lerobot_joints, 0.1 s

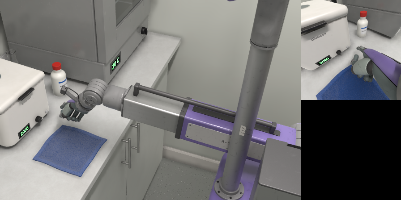R joints -92 95 157 -8 -58 82, 8 782 959, -51 40 -76, 82 48 -30, 0, tips 26 80 83, 27 140 92, 5 29 74, -8 26 67, -19 29 66. Torso joints 582. Camera -826 156 1892, 73 26 -63, 35 -94 2
{"j1.pos": -92.5, "j2.pos": 95.0, "j3.pos": 157.0, "j4.pos": -7.8, "j5.pos": -57.5, "j6.pos": 81.6, "grip.pos": 0, "thumb_x.pos": 26.3, "thumb_y.pos": 80.5, "thumb_z.pos": 83.1, "index_x.pos": 26.7, "index_y.pos": 140.0, "index_z.pos": 92.2, "middle_x.pos": 5.3, "middle_y.pos": 29.0, "middle_z.pos": 74.3, "ring_x.pos": -7.9, "ring_y.pos": 26.3, "ring_z.pos": 66.8, "little_x.pos": -18.8, "little_y.pos": 28.8, "little_z.pos": 66.3, "t1.pos": 581.9}

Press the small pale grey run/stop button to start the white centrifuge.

{"j1.pos": -93.0, "j2.pos": 93.7, "j3.pos": 173.2, "j4.pos": -8.3, "j5.pos": -56.2, "j6.pos": 82.5, "grip.pos": 0, "thumb_x.pos": 26.3, "thumb_y.pos": 80.4, "thumb_z.pos": 83.1, "index_x.pos": 26.7, "index_y.pos": 140.1, "index_z.pos": 91.6, "middle_x.pos": 5.3, "middle_y.pos": 29.1, "middle_z.pos": 74.3, "ring_x.pos": -7.9, "ring_y.pos": 26.3, "ring_z.pos": 68.0, "little_x.pos": -16.8, "little_y.pos": 29.1, "little_z.pos": 64.5, "t1.pos": 581.9}
